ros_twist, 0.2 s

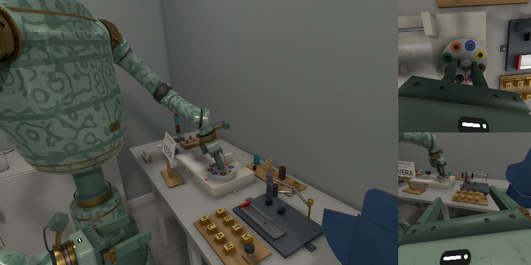R 297 -256 175, 65 76 -8, 75 -61 25, 110. L 444 186 95, 28 12 -95, 38 -93 0, 32. Base. Camera 543 -630 543, -19 92 -35, 98 18 -8

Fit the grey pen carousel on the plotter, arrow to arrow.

right_twist: {linear: {x: 0.000, y: 0.000, z: 0.000}, angular: {x: 0.00, y: 0.00, z: 0.00}}
right_gripper: {position: 0.110}
left_twist: {linear: {x: 0.000, y: 0.000, z: 0.000}, angular: {x: 0.00, y: 0.00, z: 0.00}}
left_gripper: {position: 0.036}
cmd_vel: {linear: {x: 0.000, y: 0.000}, angular: {z: 0.00}}
